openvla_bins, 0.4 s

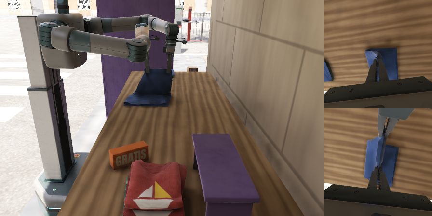R -90 -241 1599, 12 88 45, -4 46 -89, 5. L 42 -238 1596, -7 88 46, -3 46 -89, 6. Base. Camera 593, 1 -92 -38

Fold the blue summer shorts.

128 128 127 128 128 128 9 128 128 127 128 128 128 14 128 128 128
